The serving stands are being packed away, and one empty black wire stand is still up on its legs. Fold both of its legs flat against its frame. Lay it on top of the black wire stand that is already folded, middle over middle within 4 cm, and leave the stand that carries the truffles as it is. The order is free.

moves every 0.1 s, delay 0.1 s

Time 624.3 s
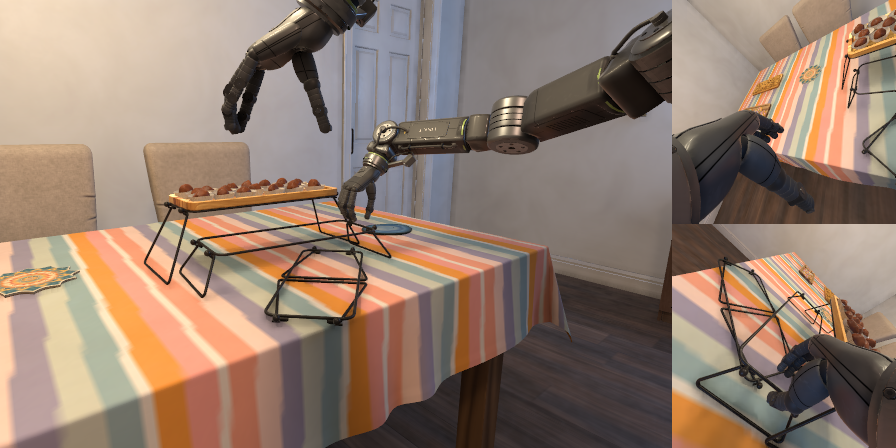C513 R514549490500600500417500444028t512519604i518560605m503560605r490560602l477562592e586497456 L483499370500600500599500490081t513510603i518411604m503410605r489410602l476412586e524455293

R502510498t500505500i500496500m500495500r500495500l500495500
R502518498r500495500
R502522498500501501500t500505500i500496500m500495500r500495500l500495500
R501522498t500504500i500496500m500495500r500495500l500495500
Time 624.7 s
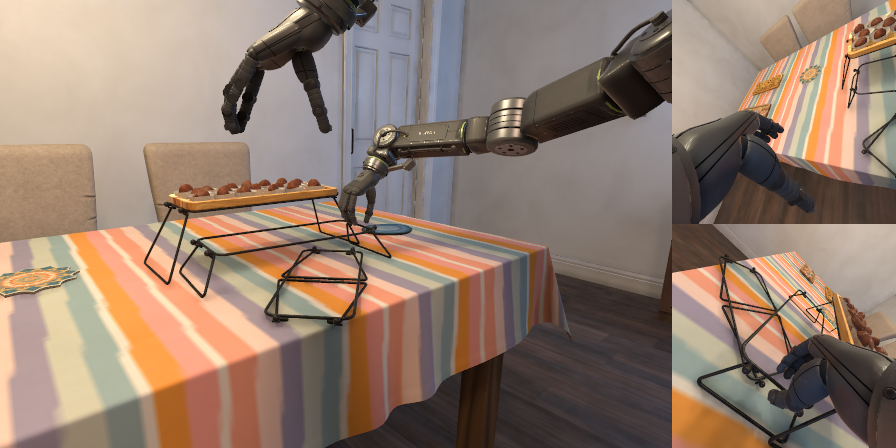C513 R514552490500600500417500444021t512522604i518557605m503556605r490556602l477558592e585498456 L483499370500600500599500490081t513510603i518411604m503410605r489410602l476412586e524455293

R501518498t500504500i500496500m500495500r500495500l500495500
R501511498500500500500t500504500i500496500m500495500r500494500l500495500
Rt500504500i500496500m500495500r500494500l500495500
Rt500504500i500496500m500495500r500494500l500495500
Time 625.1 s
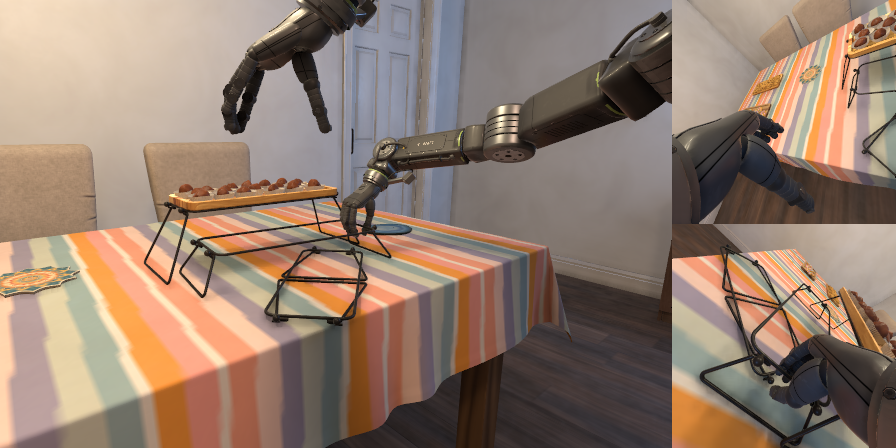C513 R514559490500600500416500445011t512527604i518552605m503550605r490550602l476552592e583501454 L483499370500600500599500490081t513510603i518411604m503410605r489410602l476412586e524455293

Rt500504500i500496500m500495500r500494500l501495500
Rt500504500i500495500m500495500l501495500
Rt500505500i500495500m500496500
Rt500505500i500495500l500500499
